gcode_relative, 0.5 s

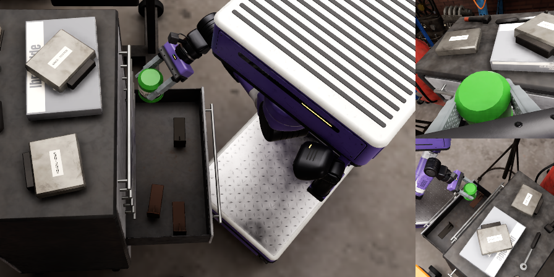R 482 -374 1070, 76 -28 -58, -35 -94 0, 67. Camera 1012 192 2424, -36 -22 -91, -66 75 8

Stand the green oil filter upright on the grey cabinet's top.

G91 G1 X4.0 Y3.9 Z6.1 A0.0 B-0.2 C0.3 S56.5
